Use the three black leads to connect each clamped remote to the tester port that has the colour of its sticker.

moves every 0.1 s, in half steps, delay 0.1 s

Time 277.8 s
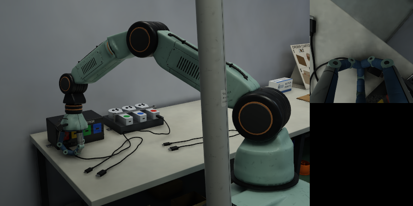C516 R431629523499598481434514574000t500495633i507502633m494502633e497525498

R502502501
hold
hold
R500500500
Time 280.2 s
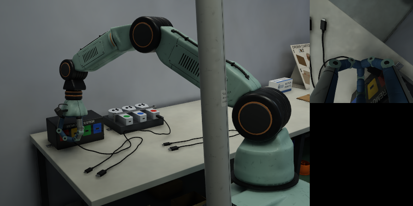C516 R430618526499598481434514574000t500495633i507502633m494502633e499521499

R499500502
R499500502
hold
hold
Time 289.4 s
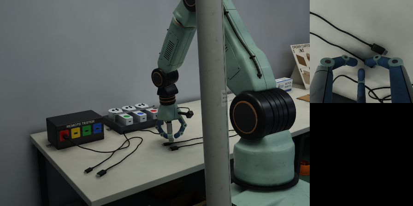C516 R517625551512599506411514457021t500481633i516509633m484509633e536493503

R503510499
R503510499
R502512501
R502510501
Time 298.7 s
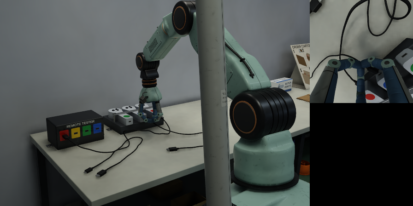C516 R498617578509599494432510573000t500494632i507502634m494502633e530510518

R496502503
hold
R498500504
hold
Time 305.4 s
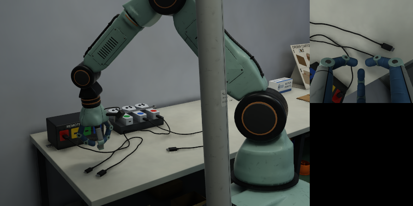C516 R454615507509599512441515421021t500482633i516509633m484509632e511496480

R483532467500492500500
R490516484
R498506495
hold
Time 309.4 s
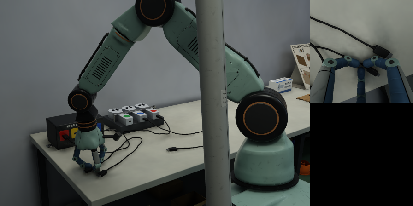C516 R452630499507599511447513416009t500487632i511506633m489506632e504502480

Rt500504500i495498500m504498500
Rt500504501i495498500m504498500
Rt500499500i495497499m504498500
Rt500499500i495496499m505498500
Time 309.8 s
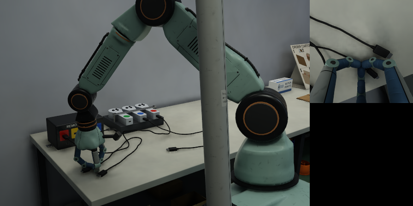C516 R452629499507599511447513416002t500490633i507505634m492504633e504502480

Ri499498498m505497499
Rt500501500i497498498m502500499
Rt500511493i485492487m514494488
Rt500519485i474486473m523488474
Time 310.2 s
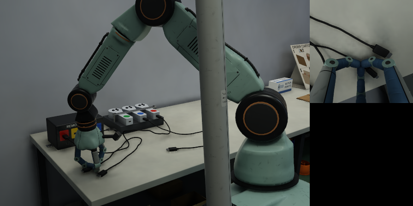C516 R452629499507599511447513416001t500489633i507503634m493502633e504502480

Rt500523479i469484460m530485462
Ri469484461m530486463
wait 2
Rm531486464
hold
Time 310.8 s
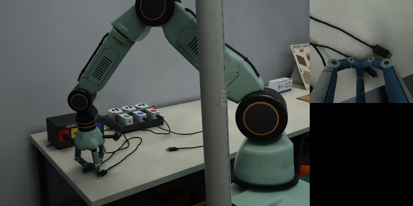C516 R452630499507599511447513416000t500493632i506501633m493501632e504502480

Rt500522479
hold
Rm531486463
Ri469484461
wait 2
R500498500
R500496500
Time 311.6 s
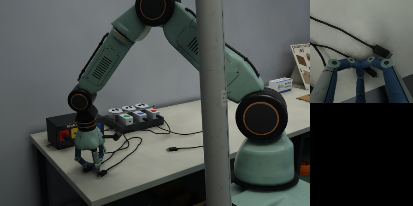C516 R452630499507599511447513416000t500493632i506502633m493501633e504502480

R500492500
R500488500
R500486500
R501484498
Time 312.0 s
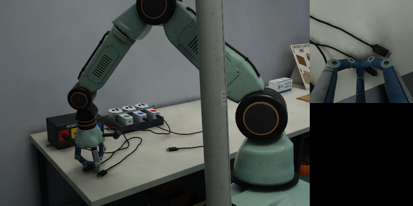C516 R452628499507599511447513416000t500493632i506502633m493501633e505501480

R500486500
R500490500
R500494500
hold
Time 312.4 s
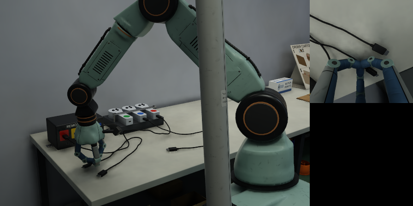C516 R452625499507599511447513416000t500493632i506502633m493501633e506499479

hold
hold
R500498504500508500500
R500496509500518500500
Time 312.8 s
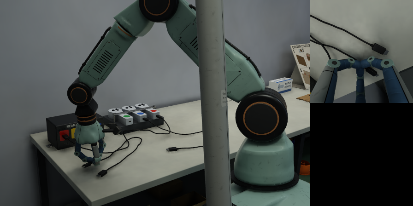C516 R452625499507599511446513417000t500493632i506501633m493501633e506499479

R500492513500528500500
R498490517500536500500
R498488521500542500500
R499486524500546500500
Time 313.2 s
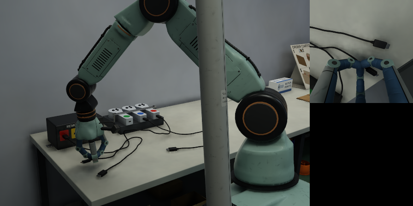C516 R452623503510599509428513431000t500493632i506501633m493501633e507500480

R501486525500548500500
R501486525500548500500
R503486526500548500500
R503486529500548500500
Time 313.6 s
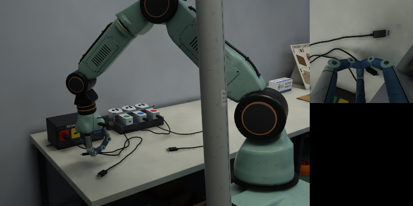C516 R453620508512599505409513462000t500493632i506501633m493501633e507501483

R506486528500548500500
R508486529501548498500
R509488527501548498500
R510488530502548501500
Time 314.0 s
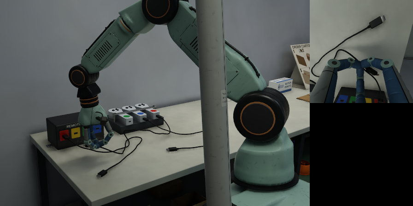C516 R454617514514599500401514498000t500493632i506501633m493501633e508501487

R512488529500546500500
R516486530500548500500
R521486533500548500500
R527486536501548498500
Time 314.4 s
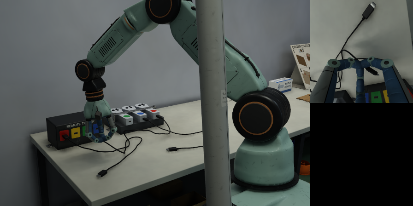C516 R457614521513599496407513534000t500493632i506501633m493501633e511501490

R529486535499548497500
R532486534498546499500
R540484536500546500500
R547484540501546498500
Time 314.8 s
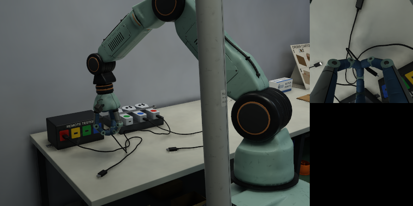C516 R464611528511599491425515565000t500493632i507501633m493501633e515499494

R555488546499534497500
R562492554499518497500
R563500561499508497500
R560508564
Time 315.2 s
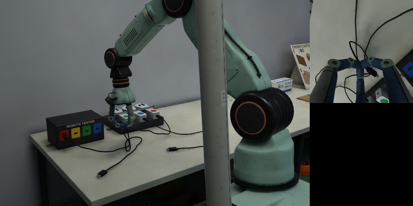C516 R477608539510599488441516579000t500493632i507501633m493501633e522497498

R545518570
R530524573
R514530570500496500500
R500530563502494501500
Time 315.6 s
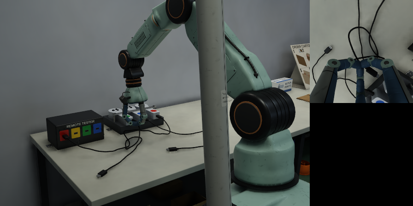C516 R486613555511599487442517579000t500493632i507501633m493501633e525501506

R493526550502494501500
R492520534
R495510518503496499500
hold
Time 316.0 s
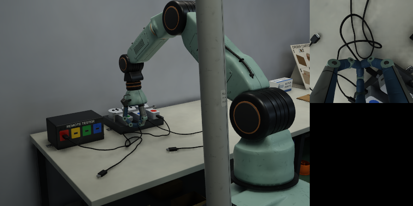C516 R484618564511599488439516577000t500493632i507501633m493501633e523510513

R500500500500500500500
hold
hold
hold
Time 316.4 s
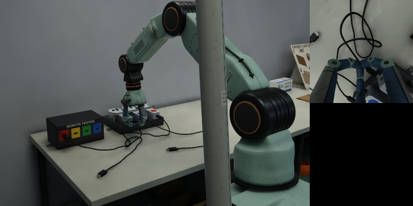C516 R484618565511599488438516577000t500493632i507501633m493501633e523511513

hold
hold
hold
hold
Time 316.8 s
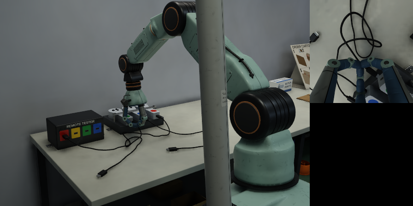C516 R484618565511599488438516577000t500493632i507501633m493501633e523511513

hold
R501500503498496504500
R504500506495492506500
R504500509492488507500
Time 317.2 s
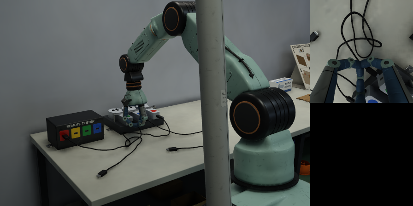C516 R484618565510599487436516575000t500493632i507501633m493501633e523511514

R502500510489484508500
R498498508490486506500
R498500508494492504500
hold
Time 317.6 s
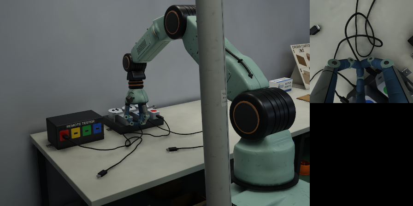C516 R485618567507598481428518567000t500493632i507501633m493501633e524513516

hold
hold
R499500502496498504500
R498500504493498510500
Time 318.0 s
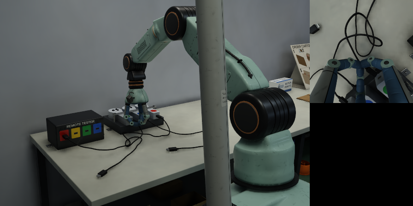C516 R484618567506598480428518567000t500493632i507501633m493501633e524514517

R500500504490500511500
R501500503491500509500
R500500500495500506500
hold
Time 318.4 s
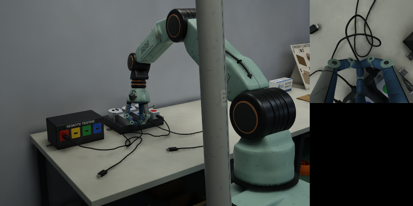C516 R484618568499597474426517565000t500493632i507501633m493501633e526516519

R500500500
hold
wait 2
R501502503
hold
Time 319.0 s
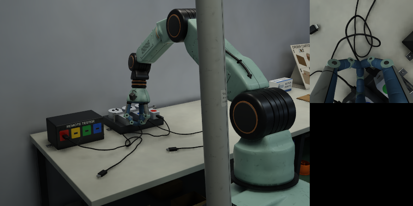C516 R484618568499596474426517565000t500493632i507501633m493501633e526516519

R498502504
R496500503
R496500503
hold
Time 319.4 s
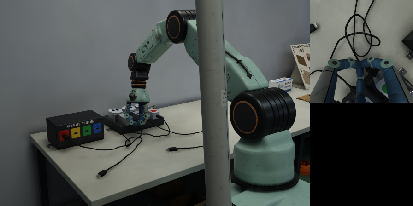C516 R484618568499596474426517565000t500493632i507501633m493501633e526517520

R499500502
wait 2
R500500500
R503500499
R503502499
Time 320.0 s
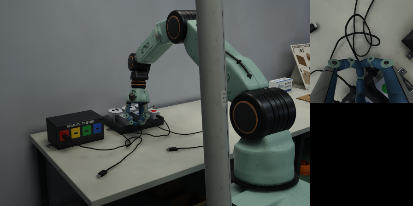C516 R484618568499596474426517565000t500493632i507501633m493501633e526517520

R503504499
hold
R499500502
R498500504
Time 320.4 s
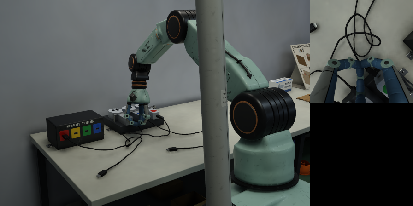C516 R484619568499596474426517565000t500493632i507501633m493501633e526517520

R498500504
R498500504
hold
R497500501
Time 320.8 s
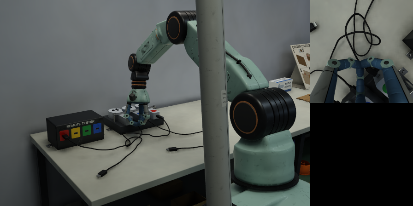C516 R484619569499596474426517565000t500493632i507501633m493501633e526517520

Rt500522478
hold
hold
R497500501500504500500
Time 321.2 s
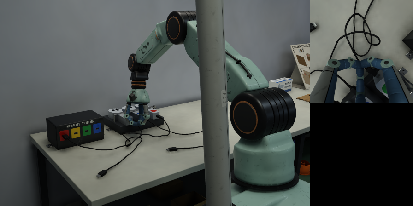C516 R484619569499596474426517565000t500493632i507501633m493501633e526517520

R496498500500508500500
R496498500500512500500
R494498499500514500500
R493498501500516500500
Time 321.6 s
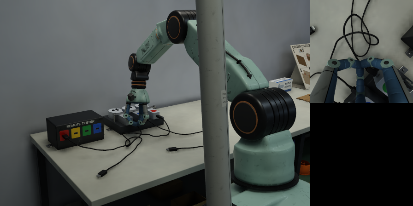C516 R483618568497596474431517570000t500493632i507501633m493501633e526517520

R493498501500516500500
R494498504500512500500m531486463
R494496504
R496498504500504500500
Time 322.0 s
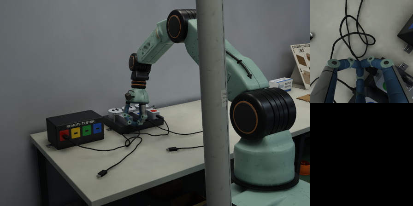C516 R482618568495596474438518576000t500493632i507501633m493500633e526516520

hold
Rm531486462
hold
hold
R496498504500500504500
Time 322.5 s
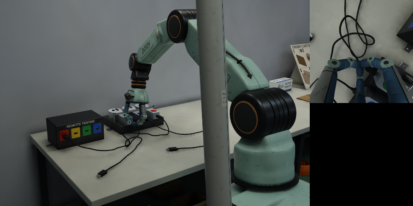C516 R482618568495596474439518577000t500493632i507501634m493500633e526516520

R496498507500500509500
R495498509499500511500
R495496509499500511500
R494496508501502507500i468485460
